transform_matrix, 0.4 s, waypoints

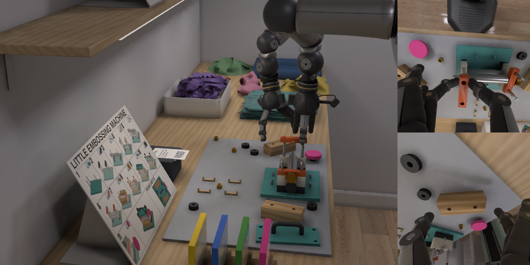R 444 -272 74, -23 25 -94, -74 -67 0, 118, tips 0 -69 145, 23 102 129, 0 67 147, -23 103 129. L 360 -67 142, 3 1 -100, -1 100 1, 12, tips 0 16 144, 23 -81 144, 0 -14 145, -23 -79 145. Base. Camera 337 1568 765, 19 -92 -35, -98 -21 -1
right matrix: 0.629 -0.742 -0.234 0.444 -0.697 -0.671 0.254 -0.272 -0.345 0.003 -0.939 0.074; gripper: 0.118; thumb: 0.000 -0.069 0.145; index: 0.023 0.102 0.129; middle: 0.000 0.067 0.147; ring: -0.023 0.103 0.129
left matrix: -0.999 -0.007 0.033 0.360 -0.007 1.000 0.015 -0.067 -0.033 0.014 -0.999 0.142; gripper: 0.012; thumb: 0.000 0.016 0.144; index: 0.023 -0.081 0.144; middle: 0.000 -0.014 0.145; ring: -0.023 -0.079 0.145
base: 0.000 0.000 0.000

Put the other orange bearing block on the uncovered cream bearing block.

right matrix: 0.624 -0.748 -0.229 0.444 -0.703 -0.664 0.255 -0.272 -0.342 0.002 -0.940 0.074; gripper: 0.119; thumb: 0.000 -0.070 0.145; index: 0.023 0.103 0.130
left matrix: -0.999 -0.007 0.033 0.358 -0.007 1.000 0.014 -0.067 -0.033 0.014 -0.999 0.133; gripper: 0.000; thumb: 0.000 0.004 0.139; middle: 0.000 0.005 0.137; ring: -0.023 -0.078 0.145
base: 0.001 0.001 0.000
